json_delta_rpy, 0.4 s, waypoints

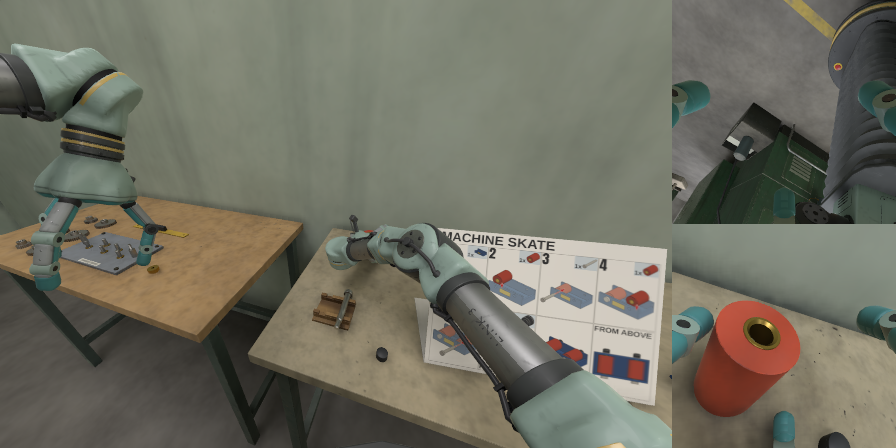R 791 -235 66, 71 -63 -31, -67 -75 0, 106, tips 0 -60 147, 53 31 147, -53 31 147. L 416 317 311, -36 23 -91, 58 -70 -41, 109, tips 0 63 147, 54 -31 147, -54 -31 147. Base. Camera 117 -10 515, 87 -11 -48, -12 -99 0

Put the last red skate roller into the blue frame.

{"right": {"position": {"x": 0.6, "y": 0.7, "z": -3.7}, "grip": 0.67, "thumb": {"thumb_x": 0.0, "thumb_y": -0.7, "thumb_z": 0.0}, "index": {"index_x": -6.8, "index_y": -4.5, "index_z": 0.0}, "middle": {"middle_x": 7.9, "middle_y": -4.1, "middle_z": 0.0}}, "left": {"position": {"x": 0.3, "y": -0.2, "z": -0.1}, "thumb": {"thumb_x": 0.0, "thumb_y": -0.1, "thumb_z": 0.0}, "index": {"index_x": 0.4, "index_y": -0.1, "index_z": 0.0}, "middle": {"middle_x": 0.3, "middle_y": -0.2, "middle_z": -0.1}}, "base": {"forward": 0.0, "left": 0.1, "turn_left": 0.0}}
